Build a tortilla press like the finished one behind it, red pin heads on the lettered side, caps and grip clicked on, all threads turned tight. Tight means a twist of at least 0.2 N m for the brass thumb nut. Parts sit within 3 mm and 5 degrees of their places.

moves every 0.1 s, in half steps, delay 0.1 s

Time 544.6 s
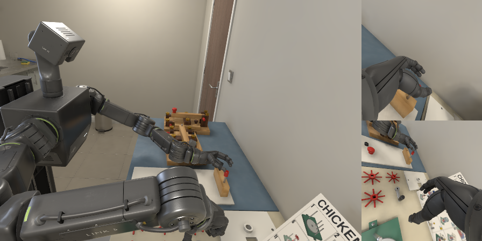C524 R520601324500600500572500569066t513500604i520578605m505578605r492533556l483532550e432570301 L557620414574518436435500424038t513486605i520435605m505435606r492466555l482467550e462618482

hold
hold
hold
L499514502t500495500i500505500m500505500e493514489
L500528503e487526484
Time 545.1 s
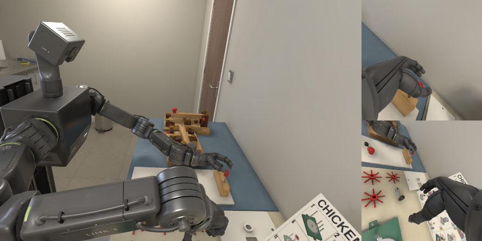C524 R520601324500600500572500569066t513500604i520578605m505578605r492533556l483532550e432570301 L557621414575517436435500424038t513486605i520435605m505435606r492466555l482467550e462619481

L497536503t500495500i500505500m500506500
L497530503t500495500i500505500m500506500
L497520503t500495500i500505500m500506500
Lt500495500i500505500m500506500
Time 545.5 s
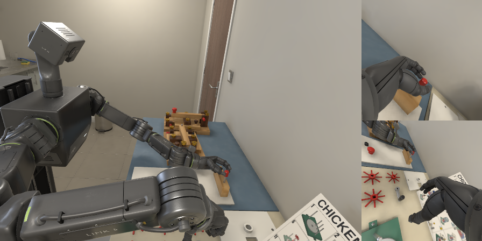C524 R520601324500600500572500569066t513500604i520578605m505578605r492533556l483532550e432570301 L557626414575518436435500424026t513480605i520441605m505442606r492466555l482467550e460623480

Lt500495500i500505500m500506500
Lt500495500i500505500m500506500
Lt500499500i500505500m500501500
Lm500500499
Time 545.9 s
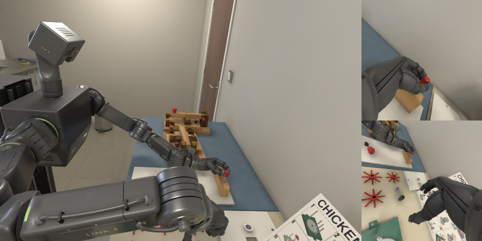C524 R520601324500600500572500569066t513500604i520578605m505578605r492533556l483532550e432570301 L557628414575517436435500424015t513476605i520447606m505448606r492466555l482467550e459624479

Lt500490497i500503499m500505498
Lt501481494i499506497m500509496r500500498l501500498
Lt502477491i498509496m500511495
Lt502479492r500500497
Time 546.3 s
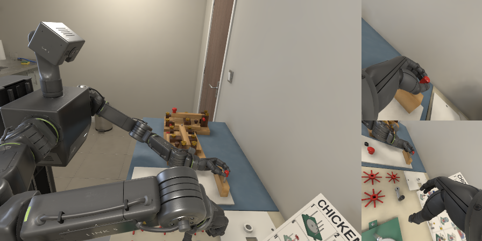C524 R520601324500600500572500569066t513500604i520578605m505578605r492533556l483532550e432570301 L557628414575518436435500424013t513475605i520449605m505449606r492466555l482467549e459624479

Ll501500498
Lt502480493m499511495r500500498
Lr500500498l500500498
hold
Lr500500498l500500498
hold
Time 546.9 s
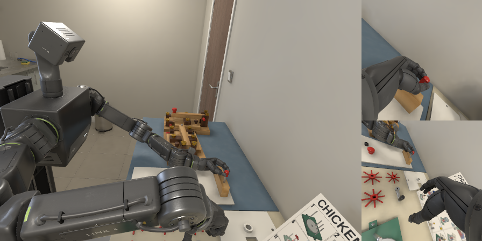C524 R520601324500600500572500569066t513500604i520578605m505578605r492533556l483532550e432570301 L557628414575518436435500424012t513474604i519449605m506449605r492466550l482467545e459624479

Rt500507500i500495500m500495500 L497486500r500500498l500499498
Rt500512500i500489500m500489500 L497466500
Rt500513500i500488500m500488500 L497444500
Rt500512500i500489500m500488500 L497430503r500499499l500499499
Rt500511500i500489500m500489500 L493418505501500498500e517466511
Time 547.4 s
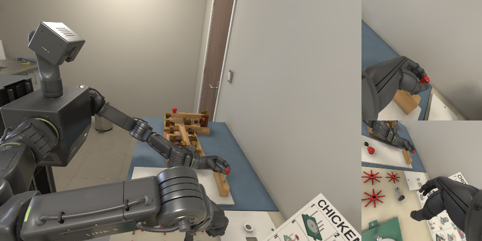C524 R520601324500600500572500569046t513510604i520569605m505569606r492533556l483532550e432570301 L557624414575518436435500424012t513474604i519449605m506449605r492466549l482466544e460622480

Rt500503500i500498500m500498500r500500499l500500499 L491406508505504497500e519458521
Rt500499500i500498500m500498500 L477398515515512494500e516454544
Rt500502500i500497500m500497500 L463396526526524493500i499509497r499499499l500499500e510450573
Rt500505499i500495499m500496499 L447398537536534491500e503440601
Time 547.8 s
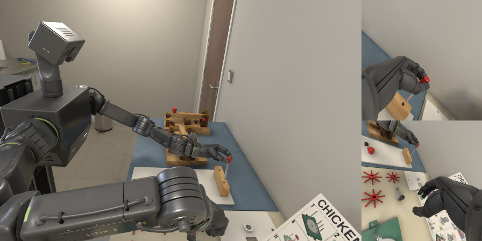C524 R520601324500600501572500569032t513517604i520562606m505562606r492533555l482532550e432570301 L556610414574519435434503425012t513474604i519449605m506449605r492466548l482466543e463617483

Rt500501500i500498500m500498500r500500501l500500501 L439398543541542487500e496428613
Rt500502500i500498500m500498500r500501500 L435406545544544487500e487420614
Rt501508498i499496499m500495498r500501499l500501499 L433420544545544485500e479416607
Rt500501500i500499500m500499500r499500500l500501500 L433440544547544487500
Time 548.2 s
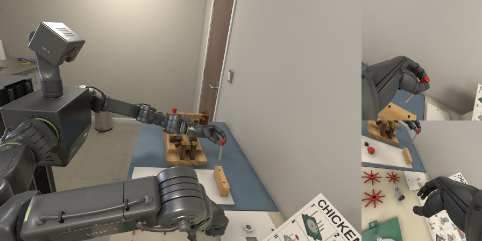C524 R520601324500600500572500569025t513520604i520558605m505558605r492533555l482532550e432570301 L547594420561529427421522443012t513474605i520449605m506449605r491465547l482465543e463606500

Ri500502500m500502500r500500501 L433462544547544487500
R496498515500498500500r500500501l500500501 L433478544546546488500
R492498535500494500500 L435488542546546488500
R489498571500486500500 L435492542546546488500
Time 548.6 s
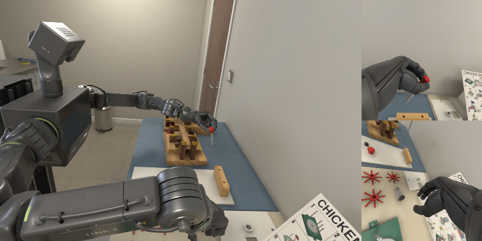C524 R520601325500600501572500569024t513521604i520557605m505558605r492534556l482533550e432571301 L536586427546545423413540471012t513474605i520449605m506449605r491465547l482465543e457593517

R482498607500480500500 L435494542546544488500
R478498637500474500500 L433496541546544488500e443386551
R476498656500470500500 L433496541546546488500e440372539
R476498659500468500500 L435496542546544488500e437360523
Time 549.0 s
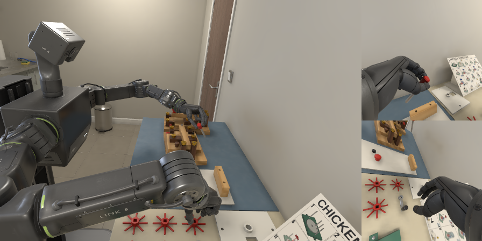C524 R518601339500600500565500576025t513521604i520558605m505558605r492534556l482533550e434570302 L525586433531562428413549505012t513474605i520449605m506449605r491465547l482465543e449579528

R476498656501468498500 L439492543543540489500e445388514
R477498652501470498500 L443492541541536487500e454442519
R477498654501470498500 L441492537541538487500e467496525
R475498660500468500500 L435496535544544487500e477524525
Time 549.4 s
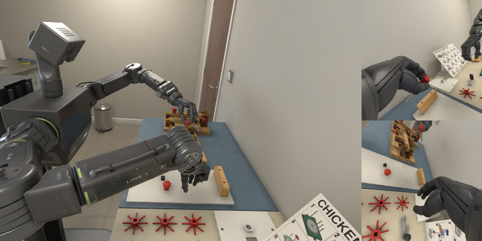C524 R515601364500600500551500586025t513521604i520558605m505558605r492534556l482533550e441567307 L515586440520577440422550537012t513474605i520449605m506449605r491465547l482465543e439561532

R474500665500468500500 L431496537546546488500
R475500666502468501500 L431500537546546488500
R474498665503468500500e572478589 L430510535546546488500
R474498665503468500500e571478602 L431530534546544488500
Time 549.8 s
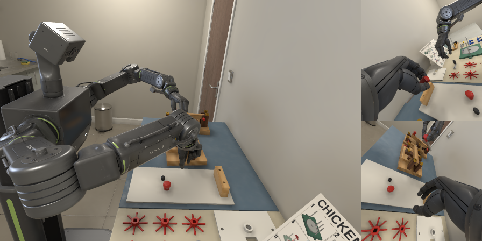C524 R512601391500600499535501594025t513521604i520558605m505558605r492534556l482533550e452563318 L505586447514589457438542566012t513474605i520449605m506449605r491465547l482465543e435564537

R474498665501468498500e568482610 L432562535546544488500
R474500665501468498500e565490620 L435592535546542488500
R474508665501468498500e560500626 L437616533544540490500
R475518663501468498500e554512632 L441628532542538490500
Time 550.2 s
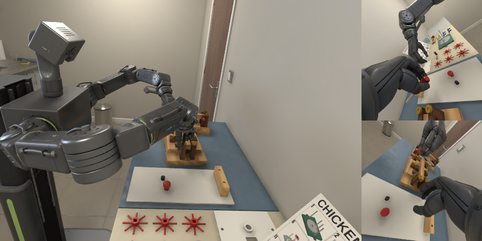C524 R509601418500600499517501598025t513521604i520558605m505558605r492534556l482533550e464559335 L494595453513596477459526588012t513474605i520449605m506449605r491465547l482465543e432567540

R476532659503468500500e548522637 L446630528539534490500
R477546654503470500500e539534638 L457624524533530491500
R478556644503472500500e531542636 L476610517525522495500
R481562627501476498500e519548622 L496590512515516497500
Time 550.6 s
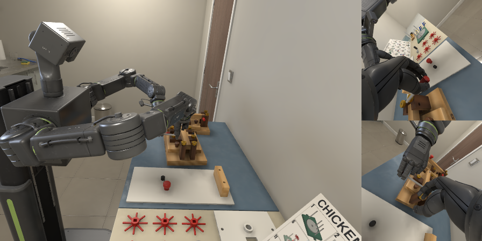C524 R505605444500600499499501600025t513521604i520558605m505558605r492534556l482533550e472561356 L485616459516599496479507598012t513474605i520449605m506449605r491465547l482465543e430572542

R485568594501480498500e513546598 L505566507508508499500
R489566561e508544566 L507542504
R493554531501494498500 L506520499i499509497m499512494r500499500
R496540512
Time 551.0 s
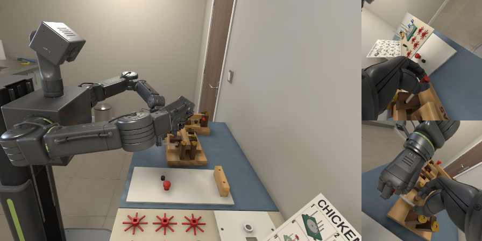C524 R503616463500600499487501599025t513521604i520558605m505558605r492534556l482533550e475568374 L485629462517598502486501599012t513474605i520449605m506449605r491465547l482465543e431575541

hold
hold
hold
hold
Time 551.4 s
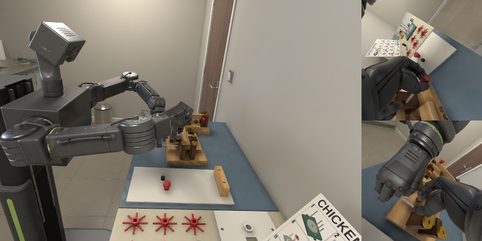C524 R503621464500600500486500599025t513521604i520558605m505558605r492534556l482533550e475572376 L486630461517598502486501599012t514474605i520449605m506449605r491464547l482465543e432576541

R498498496
hold
L498498496
L498498493
hold
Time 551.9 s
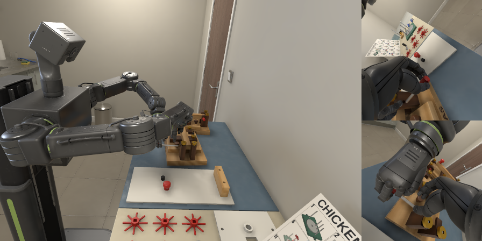C524 R503621464500600500486500599025t513521604i520558605m505558605r492534556l482533550e475572375 L486630461517598502486501599012t514474605i520449605m506449605r491464547l482465543e432576541

hold
L498498496
hold
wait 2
R498512496 L498500499501502496500
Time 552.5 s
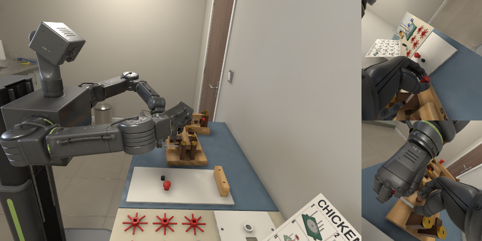C524 R503621464500600500486500599025t513521604i520558605m505558605r492534556l482533550e475572375 L486630461517598502486501599012t514474605i520449605m506449605r491464547l482465543e432576541

R499526494 L498500499502504494500
R499538494 L500500500502504491500
R501542496 L501500498502504494500
R500538497
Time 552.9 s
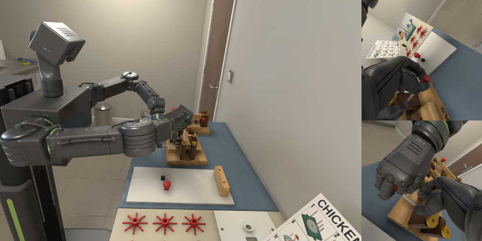C524 R503625464500600500486500599025t513521604i520558605m505558605r492534556l482533550e476574375 L486630461521598502488500599012t514474605i520449605m506449605r491464547l482465543e432576541

R497528497
R497518497
L497498497
hold
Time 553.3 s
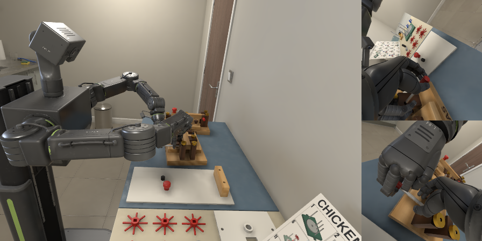C524 R503630464500600500486500599025t513521604i520558605m505558605r492534556l482533550e476577375 L487630461521598502488500599012t514474605i520449605m506449605r491464547l482465543e432576541

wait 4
R497496495
hold
hold
R498498496
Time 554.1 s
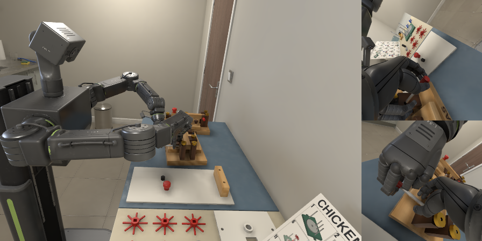C524 R503630463500600500486500599025t513521604i520558605m505558605r492534556l482533550e476577375 L486630461521598502488500599012t514474605i520449605m506449605r491464547l482465543e432576541

hold
hold
R498502499t500505500i500496500m500496500
hold
R497504497i500496500m500496500
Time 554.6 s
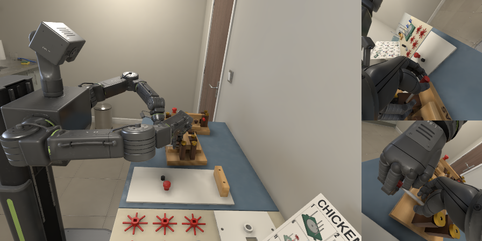C524 R503630463500600500486500599021t513523604i520556605m505556605r492534556l482533550e476577375 L486630461521598502488500599012t514474605i520449605m506449605r491464547l482465543e432576541

Rt500504500i500496500m500496500 Lt503480493m498512494
R497500497i500496500m500496500
Rt500503500i500496500m500496500
Rt500504500i500495500m500495500 Lt501480493m500511495
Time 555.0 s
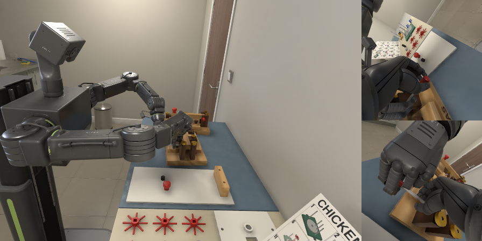C524 R503631463500600500486500599011t513528604i520551605m505552605r492534556l482533550e476577375 L486630461521598502488500599012t514474605i520449605m504450605r491464547l482465543e432576541

Rt500504500i500495500m500495500
Rt500504500i500495500m500495500
Rt500504500i500496500m500495500
Rt500503499i500498499m500499499l500500499
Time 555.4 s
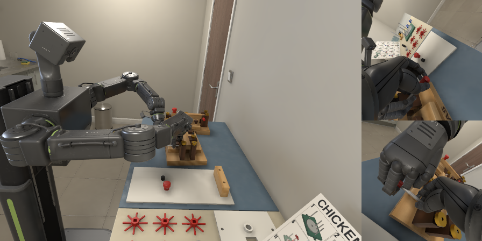C524 R503631463500600500486500599004t513531605i520547606m505547606r492534556l482533550e476577375 L486630461521598502489500599012t514474605i520449605m505449605r491464547l482465543e432576541

Rt501507497i499497498m500497498r500500497l500500498
hold
Rt500507498i499495499m500496499l501500498
Rt500504499i499495499m500497499r500500498l501500498
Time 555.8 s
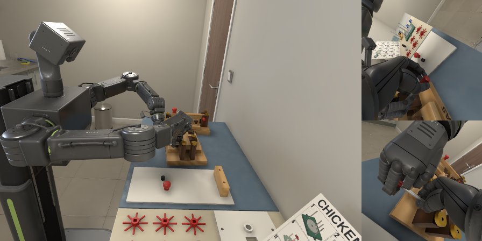C524 R503631463500600500486500599000t513535603i520546605m505545604r492534553l482533549e476577375 L486630461521598502489500599012t514474605i520449605m505449605r491464547l482465543e432576541

Rr500500498
Rr500500498l500500498
Rr500500498l500500498
Rr500500498
Rr500501498l500501498
hold
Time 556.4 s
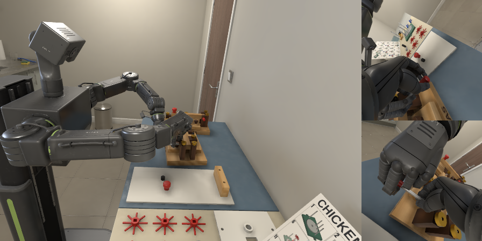C524 R503631463500600500486500599000t513535603i520545605m505543604r492534550l482533545e476577375 L486630461521598502489500599012t514474605i520449605m505449605r491464547l482465543e432576541

hold
Rt500502500i500498500m500499500
Rt500499500i500499500m500501500r500499501l500499501
Ri500501500
Rt500498500i500502500m500502500
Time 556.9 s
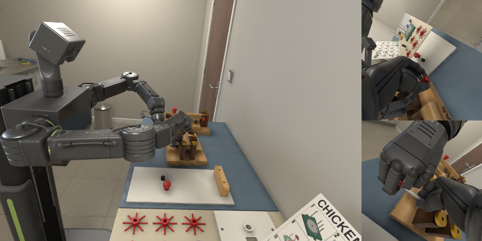C524 R503631463500600500486500599000t513534604i520545606m505544604r492534549l482534545e476577375 L486630461521598502489500599012t514474605i520449605m505449605r491464547l482465543e432576541

Rt500498500i500502500m500503500
R497496497t500497500i500503500m500503500
R497486497t500491500i500509499m500511500r500500502l500500501
R497472497t500490500i500510499m500514500r500500503l500500503e499486502
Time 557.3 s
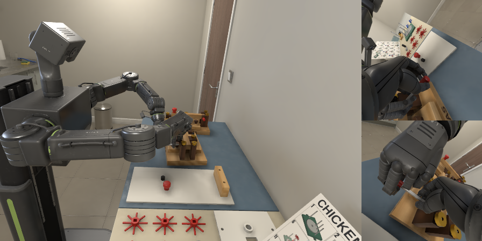C524 R503631463500600500486500599004t513531604i520549606m505548605r492534550l482533545e476577375 L486630461521598502488500599012t514474605i520449605m505449605r491464547l482465543e432576541

R498460499t500492501m500513500r500500503e497480503
R498456499m500504500r500501503l500500502e496476502
R497460497m500499501r500500502l500500501e497482503
R497468497t500499500l500500501e497486500
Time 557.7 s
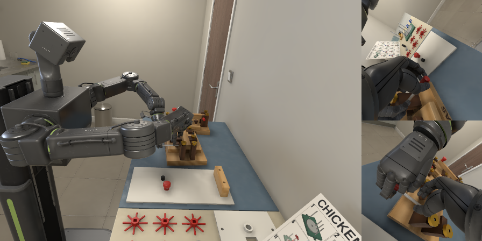C524 R503625463500600500486500599025t513522605i520558605m505560605r492534554l482533548e476574375 L486630461521598502488500599012t514474605i520449605m505449605r491464547l482465543e432576541

R498480496m500498500r500500502l501500502e500496503
Re500498503
Lt500480493
hold
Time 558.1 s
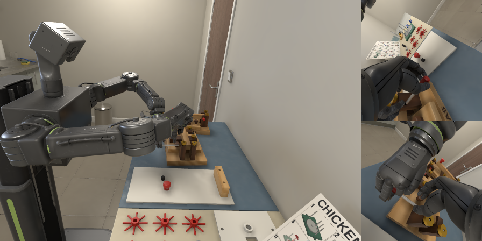C524 R503622463500600500486500599024t513521604i520558605m505558605r492534556l482533550e476572375 L486630461521598502488500599012t514474605i520449605m505449605r491464547l482465543e432576541

hold
R498512499 L496500499500504500500
R497524500503498500500 L496500499500506500500
R497536500 L497500500500508500500
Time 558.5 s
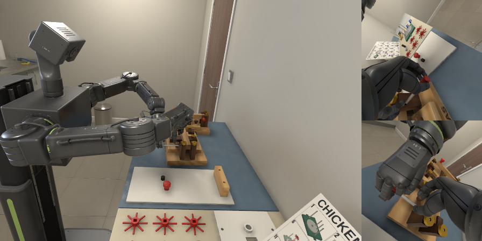C524 R503623463500600500486500599024t513521604i520558605m505558605r492534556l482533550e476572375 L486630461521598502489500599012t514474605i520449605m505449605r491464547l482465543e432576541

R498538499
R498532499500500500500 L498498499500504500500
R497526497 L497498497
hold
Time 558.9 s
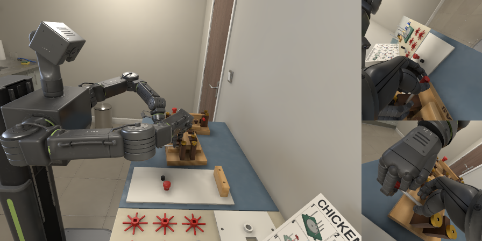C524 R503629464500600501485499599024t513521604i520558605m505558605r492534556l482533550e476576375 L486630461521598501493500600012t514474605i520449605m505449605r491464547l482465543e432576541

hold
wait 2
Rt500503500i500499500m500498500
Rt500505500i500497500m500496500
Rm500496500
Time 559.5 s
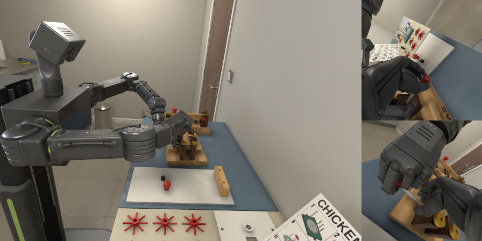C524 R503630464500600500485500599023t513522604i520558605m505557605r492534556l482533550e476577375 L486630461521598501493500600012t514474605i520449605m505449605r491464547l482465543e432576541

Rt500504500i500497500m500495500
Rt500504500i500497500m500495500
Rt500504500i500497500m500495500
Rt500504500i500496500m500495500
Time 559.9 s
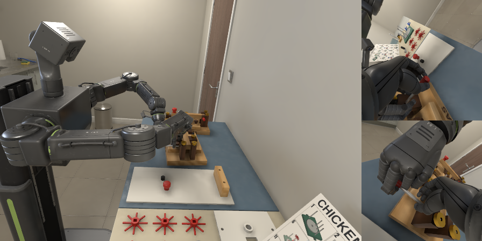C524 R503630464500600500485500599013t513527604i520554605m505552605r492534556l482533550e476577375 L486630461521598501493500600012t514474605i520449605m505449605r491464547l482465543e432576541

Rt500504500i500496500m500495500
Ri500496500m500495500
Rt500499500i500496501m500500499
Ri500496500m500501499
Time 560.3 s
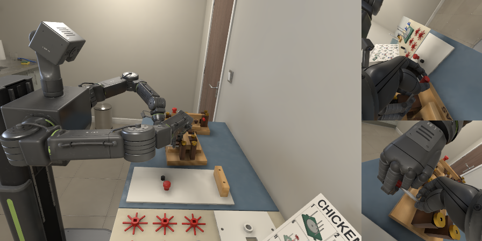C524 R503630464500600500485500599006t513530605i520549605m505547606r492534556l482533550e476577375 L486630461521598501493500600012t514474605i520449605m505449605r491464547l482465543e432576541

Ri500495500
Rt500505499i499498499m500498500
Rt500510497i499497499m500496499r500500498l500500499
Rt500511497l500500498
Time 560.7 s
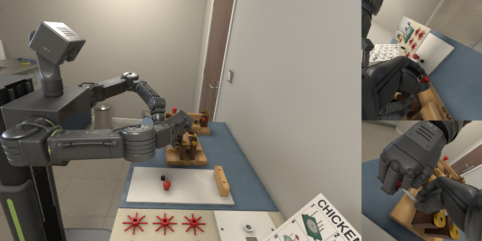C524 R503630464500600500485500599006t513528605i520546606m505548605r492534556l482533550e476577375 L486630461521598501493500600012t513474605i520449605m505449605r491464547l482465543e432576541

Ri499496498r500500497
Ri499495498m499496498l500500498
Rt501508498r499500498l500500498
Rr499500498
Rr500500498l500500498
hold
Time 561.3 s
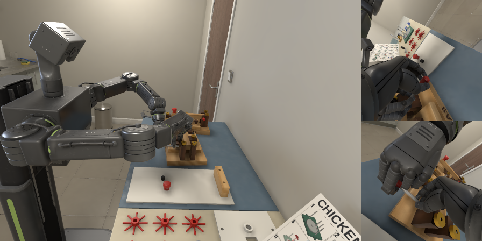C524 R503630464500600500485500599004t513531605i520547605m505546605r491534552l482533547e476577375 L486630461521598501493500600012t513474605i520449605m505449605r491464547l482465543e432576541

Rr500500498l500501498
R500498497 L500498497
R504498498500502500500 L503498500502502501500
R507498498r500501499 L506498499
R507498498 L506498499
R505498497 L504498498500502500500
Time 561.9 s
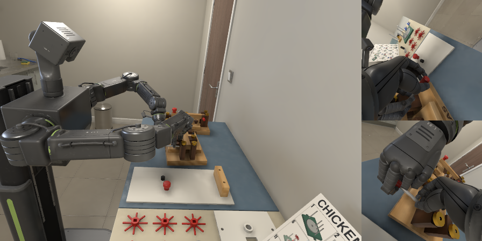C524 R504630464500600500486500599003t513531605i520547605m505546605r492534549l482534544e476577375 L487630461521598502494500600012t513474605i520449605m505449605r491464547l482465543e433576541

R503496497 L501498498
R501496498 L501498498
R500496500
R499500502t500505498m500499500r500501499
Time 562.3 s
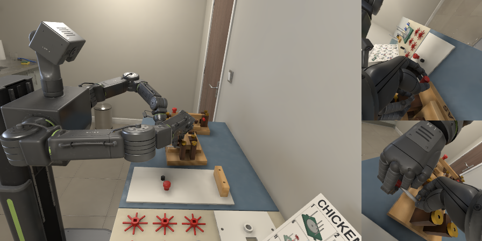C524 R505630464500600500486500599000t513535604i520544605m505544604r492535549l482534544e476578375 L488630461520598501494500600012t513474605i520449605m505449605r491464547l482465543e433577540

hold
R498502499 L500498497
R498502496
R499500494 L500498497
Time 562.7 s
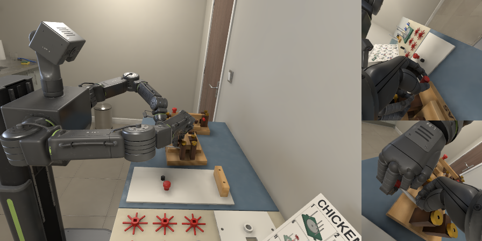C524 R505630464500600500486500599000t513536603i520544605m505544604r492536548l482534544e476578376 L488630461520598501494500600012t513474605i520449605m505449605r491464547l482465543e433577540

hold
hold
L493498496
Rt500500499i500501500m500501500r500500501 L488498496
